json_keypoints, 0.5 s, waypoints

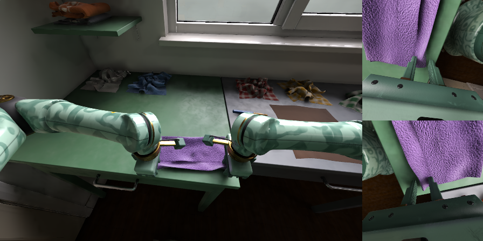R 409 -131 775, 5 0 -100, 100 -1 5, 28. L 392 107 776, 5 -1 -100, -100 0 -5, 28. Base. Head 5 48. Camera 226 7 1198, 67 6 -74, 9 -100 0
{"right": {"points": [402.9, -131.7, 894.5, 385.3, -131.1, 773.4, 432.9, -131.6, 775.9]}, "left": {"points": [385.7, 107.9, 895.4, 367.8, 107.1, 774.4, 415.8, 107.2, 776.8]}, "base": [0.0, 0.0, 0.000], "head": [0.086, 0.836]}

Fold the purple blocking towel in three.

{"right": {"points": [403.6, -131.6, 893.0, 386.5, -131.1, 772.0, 432.5, -131.6, 774.2]}, "left": {"points": [385.9, 107.9, 893.2, 370.3, 107.1, 772.2, 414.3, 107.2, 774.5]}, "base": [0.2, -0.1, 0.000]}
